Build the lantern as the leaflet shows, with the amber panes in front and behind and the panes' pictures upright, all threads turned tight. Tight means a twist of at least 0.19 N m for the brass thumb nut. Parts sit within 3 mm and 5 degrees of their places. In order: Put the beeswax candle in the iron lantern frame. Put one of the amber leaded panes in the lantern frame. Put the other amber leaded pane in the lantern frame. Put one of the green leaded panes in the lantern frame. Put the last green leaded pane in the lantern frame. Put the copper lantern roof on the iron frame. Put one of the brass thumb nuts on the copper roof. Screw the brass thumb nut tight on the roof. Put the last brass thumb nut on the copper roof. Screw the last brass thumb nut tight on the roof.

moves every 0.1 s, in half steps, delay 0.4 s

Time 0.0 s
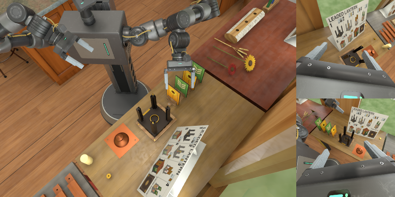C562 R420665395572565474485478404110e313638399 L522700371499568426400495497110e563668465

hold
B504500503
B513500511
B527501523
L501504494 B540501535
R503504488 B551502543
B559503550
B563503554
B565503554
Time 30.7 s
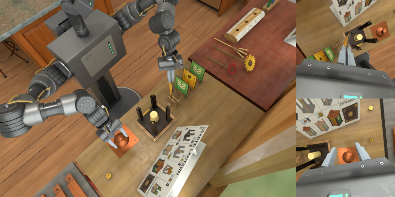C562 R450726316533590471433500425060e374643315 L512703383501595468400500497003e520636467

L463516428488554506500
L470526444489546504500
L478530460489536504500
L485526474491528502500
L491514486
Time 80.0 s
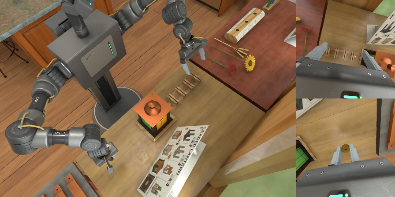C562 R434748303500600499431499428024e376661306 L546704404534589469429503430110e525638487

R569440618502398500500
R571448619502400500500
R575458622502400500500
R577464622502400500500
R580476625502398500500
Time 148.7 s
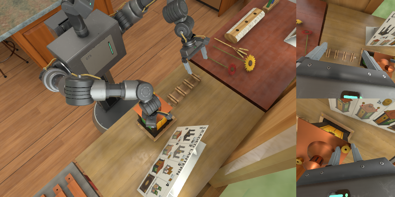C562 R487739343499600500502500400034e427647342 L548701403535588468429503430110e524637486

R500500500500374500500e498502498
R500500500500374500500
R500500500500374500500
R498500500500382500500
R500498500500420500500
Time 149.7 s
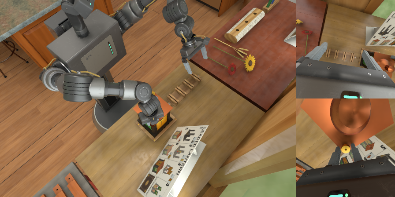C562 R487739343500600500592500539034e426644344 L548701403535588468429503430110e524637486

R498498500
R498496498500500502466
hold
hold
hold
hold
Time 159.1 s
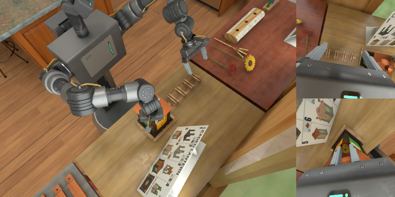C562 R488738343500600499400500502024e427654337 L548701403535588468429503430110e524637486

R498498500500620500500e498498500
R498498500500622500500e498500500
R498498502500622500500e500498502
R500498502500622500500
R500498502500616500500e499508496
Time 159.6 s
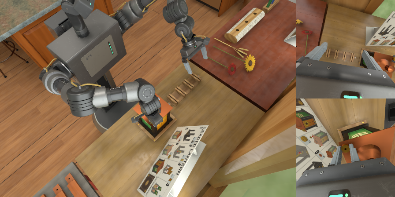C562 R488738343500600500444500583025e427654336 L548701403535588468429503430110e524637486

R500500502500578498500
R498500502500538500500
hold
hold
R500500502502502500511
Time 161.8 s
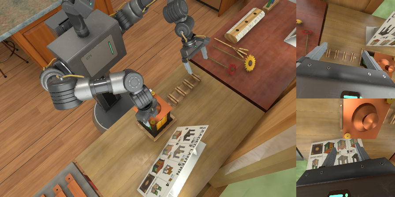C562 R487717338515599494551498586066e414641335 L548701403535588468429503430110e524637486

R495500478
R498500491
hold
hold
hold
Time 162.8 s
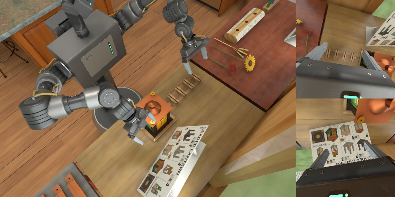C562 R483715324540590484549494587110e396644321 L548701403535588468429503430110e524637486

hold
hold
hold
hold
hold
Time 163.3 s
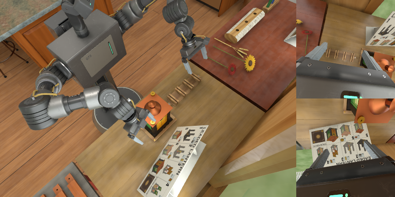C562 R483715324540590484549494587110e396644321 L548701403535588468429503430110e524637486

hold
hold
hold
hold
hold
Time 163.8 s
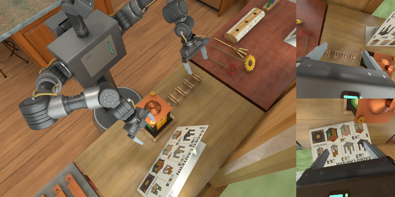C562 R483715324540590484549494587110e396644321 L548701403535588468429503430110e524637486

done
